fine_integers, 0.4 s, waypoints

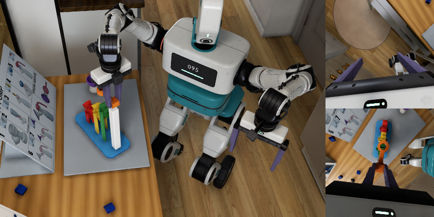R 508 -135 295, 0 -1 -100, -94 34 0, 29. L 473 372 305, 0 0 -100, 0 -100 0, 128. Base. Camera 1254 446 1352, -58 -30 -76, -50 86 4
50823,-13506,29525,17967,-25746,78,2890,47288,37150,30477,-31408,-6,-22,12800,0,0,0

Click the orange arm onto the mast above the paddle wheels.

50749,-13650,28964,18001,-25722,-3,1,47280,37164,30447,-31413,-7,-15,12800,-28,2,-3
